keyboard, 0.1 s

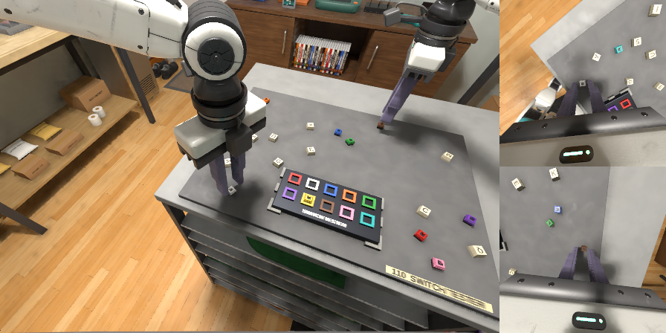R 336 351 439, -1 100 -1, 48 1 88, 25. L -38 362 245, 0 100 0, 74 0 68, 26. Base. Head 0 52. Camera 412, 0 79 62, 100 0 0

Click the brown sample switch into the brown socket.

R> f3
